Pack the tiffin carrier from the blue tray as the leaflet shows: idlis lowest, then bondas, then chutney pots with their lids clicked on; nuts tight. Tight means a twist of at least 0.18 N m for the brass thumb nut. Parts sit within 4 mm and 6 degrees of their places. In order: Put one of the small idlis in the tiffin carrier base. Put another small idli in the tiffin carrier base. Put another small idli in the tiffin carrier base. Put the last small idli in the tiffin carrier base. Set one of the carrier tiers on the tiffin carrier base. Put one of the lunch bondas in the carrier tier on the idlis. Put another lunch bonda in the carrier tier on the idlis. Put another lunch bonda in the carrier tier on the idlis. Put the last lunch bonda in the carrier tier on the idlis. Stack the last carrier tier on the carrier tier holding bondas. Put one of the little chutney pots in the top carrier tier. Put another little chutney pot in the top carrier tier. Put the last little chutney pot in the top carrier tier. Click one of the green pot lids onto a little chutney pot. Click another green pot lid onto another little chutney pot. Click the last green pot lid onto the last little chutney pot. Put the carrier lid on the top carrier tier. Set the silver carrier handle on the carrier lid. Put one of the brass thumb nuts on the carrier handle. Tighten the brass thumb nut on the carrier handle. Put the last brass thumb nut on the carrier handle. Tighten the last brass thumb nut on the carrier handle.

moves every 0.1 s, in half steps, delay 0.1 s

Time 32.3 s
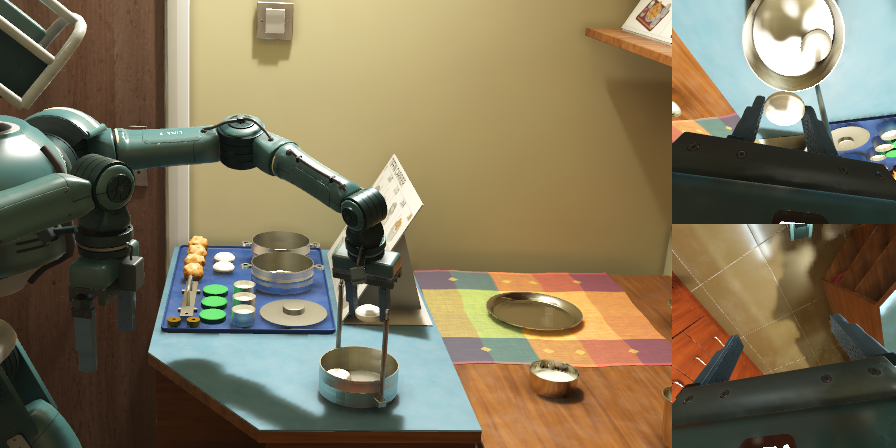C518 R434637522500600500517500599110e383592468 L522675636510597523408501538047e461605671

L500592500
L500582500
L500570500
L500552500
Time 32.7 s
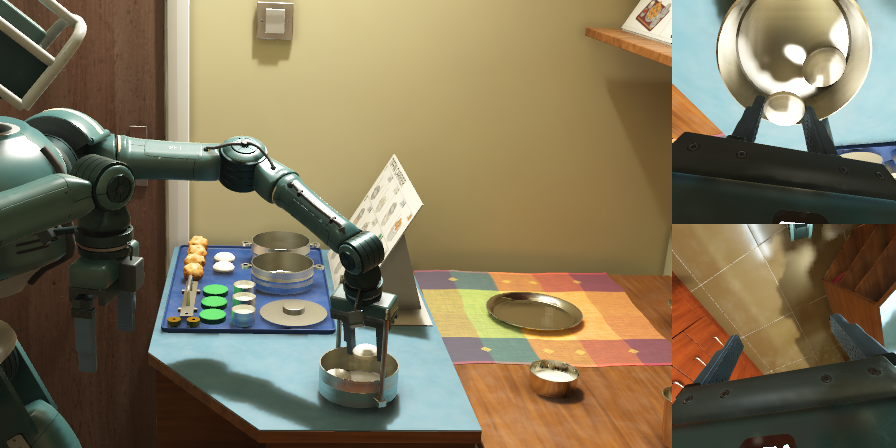C518 R434637522500600500517500599110e383593468 L523692637510597523408501538047e462614668

L500536500
L500524500
L500518498
L500510500
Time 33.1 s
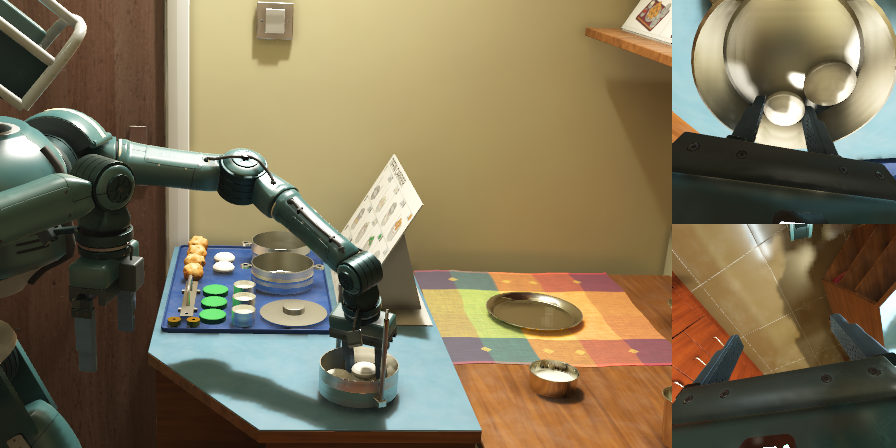C518 R434637522500600500517500599110e383593468 L523699636510597523408501538047e462618666

hold
hold
L500500500500500500509
hold
hold
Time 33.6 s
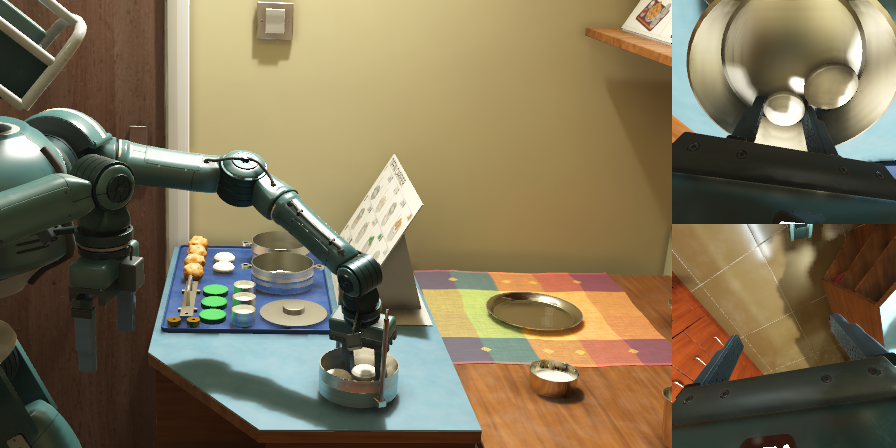C518 R434637522500600500517500599110e383593468 L523699636510597523408501538051e462618666

hold
hold
hold
L500476500
L500450500
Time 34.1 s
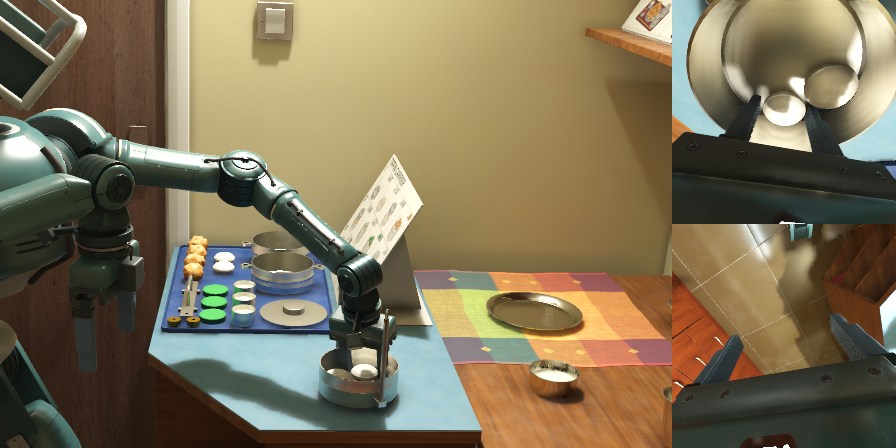C518 R434637522500600500517500599110e383593468 L523698636510597523408501538056e462617667

L500420500e500452518
L500402500e498442516
L500392500e496438517
L500390502
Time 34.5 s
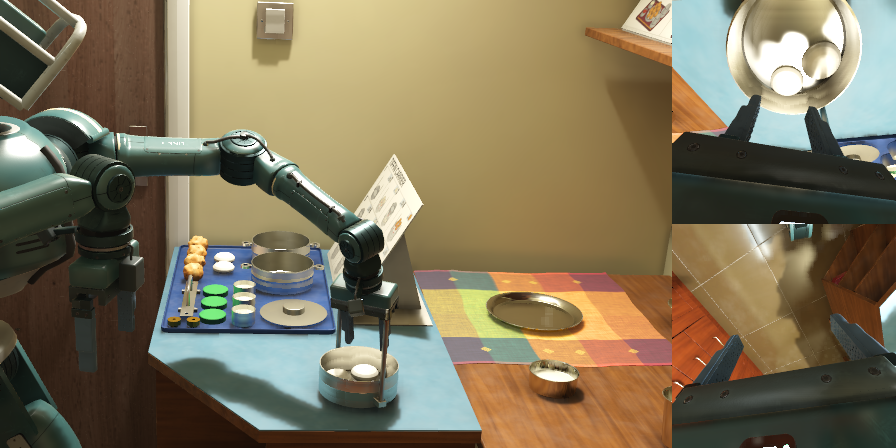C518 R434637522500600500517500599110e383593468 L523678636511597523408501539056e461606671

L500390500
L498392502
L488402518498500502500
L477418539496500502500e479456547
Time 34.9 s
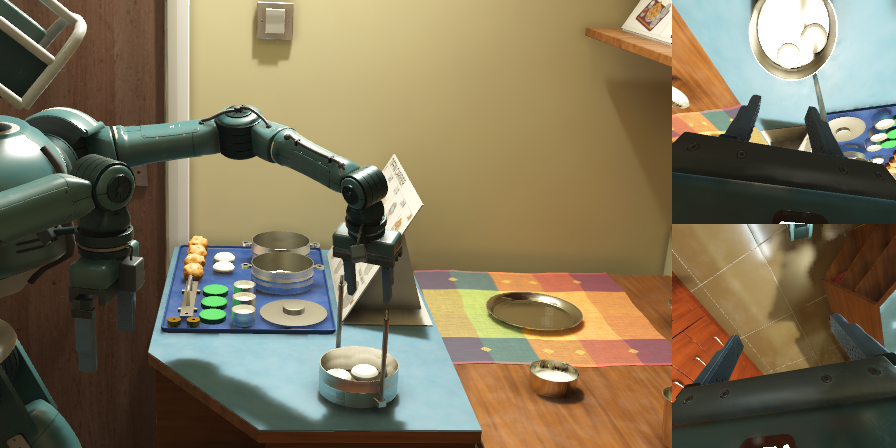C518 R434637522500600500517500599110e383593468 L521655638510597522408501539056e459596675

L462454565495500505500e469470576
L452488584495502505500e459488596
L447512593493502505500
R500500500 L445522591493502505500
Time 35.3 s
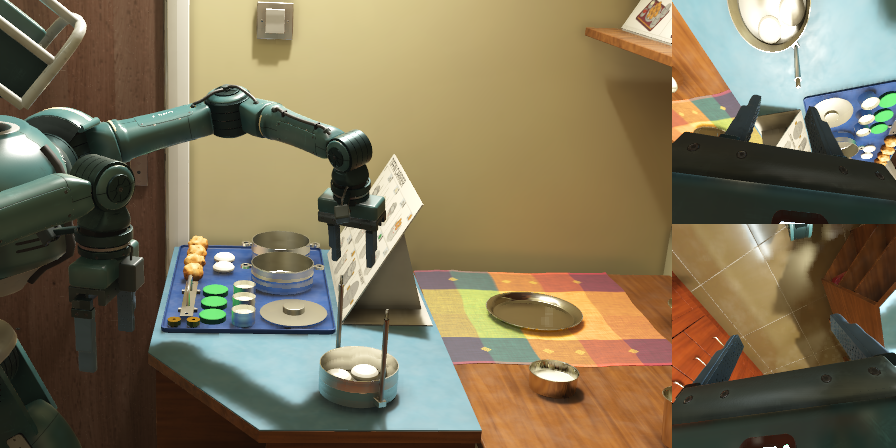C518 R434637522500600500517500599110e383593468 L512650654508598518408501540056e451592693

L445526591493502505500
L445528591493502505500
L447528591493502505500
L447526591493500505500
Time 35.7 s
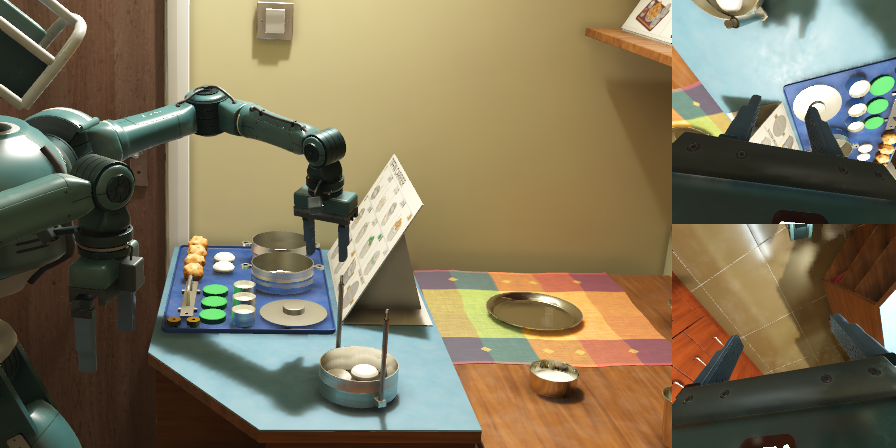C518 R434637522500600500517500599110e383593468 L500656673506599512409501541056e437598712

L445526591493500505500
L444526589493502505500
L444526589493502505500
L446524589493502505500
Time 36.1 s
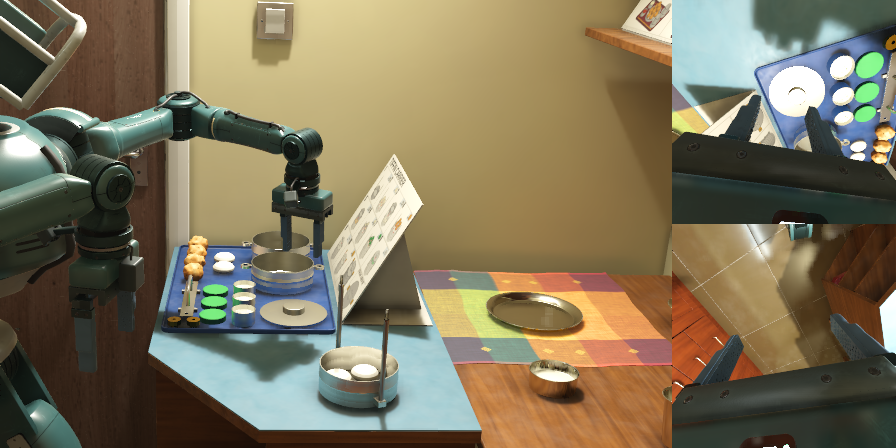C518 R434637522500600500517500599110e383593468 L487661692503600506409501542056e419604724

L447526591493502505500
L447526591493502505500
L445526591493502505500
L445526591493502505500
